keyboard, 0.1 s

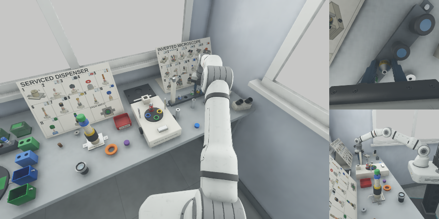R 226 641 791, 0 100 -1, 92 0 -39, 33. Base. Camera 1525, 0 72 69, 100 0 0

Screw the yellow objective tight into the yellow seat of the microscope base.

> x33
